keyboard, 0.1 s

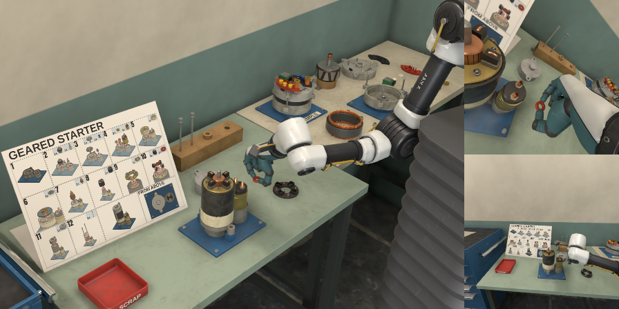R 115 1006 1389, 0 100 0, -57 0 82, 9, tips 17 27 107, 18 58 109, 6 43 69, -10 41 61, -22 40 55. Base. Camera 1107, 3 56 83, 100 -5 0

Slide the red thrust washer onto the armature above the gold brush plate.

> a6 r17 s4 q4 x2
